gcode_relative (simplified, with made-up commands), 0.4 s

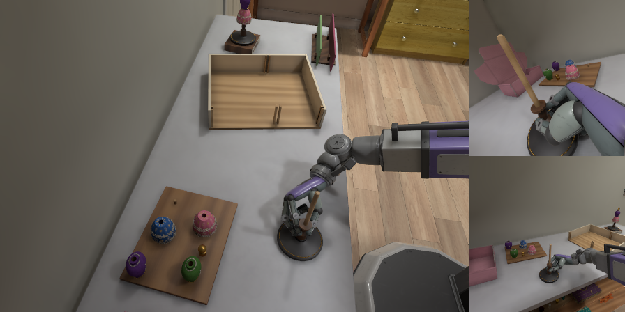R 613 84 45, -13 87 -48, 98 17 4, 10, tips 22 36 120, 24 58 122, 4 63 124, -8 29 65, -17 31 57. Camera 745 486 730, 6 -66 -75, -99 -13 4

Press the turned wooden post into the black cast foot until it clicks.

G91 G1 X-0.1 Y0.3 Z0.5 A0.0 B0.0 C0.0 S0.0
M100 (thumb) 1.6 -0.1 0.2
